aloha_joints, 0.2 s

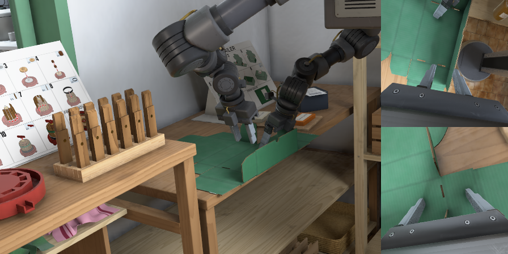R joints 33 23 -79 88 -27 -66 107, 472 -126 748, 45 -3 -89, -6 -100 0, 99. L joints 57 33 -91 103 -55 -22 57, 414 115 846, 1 -37 -93, -100 0 -1, 41. Torso joints 862. Base. Camera -420 1337 1331, 62 -73 -28, -78 -62 -10
[0.987, 0.575, -1.585, 1.802, -0.961, -0.380, 0.989, 0.38, 0.582, 0.405, -1.374, 1.536, -0.465, -1.144, 1.864, 0.90, 0.862, 0.000, 0.000, 0.000]

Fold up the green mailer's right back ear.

[0.881, 0.714, -1.572, 1.954, -0.830, -0.466, 1.013, 0.38, 0.600, 0.406, -1.448, 1.505, -0.380, -1.105, 1.844, 0.90, 0.861, 0.000, 0.000, 0.000]
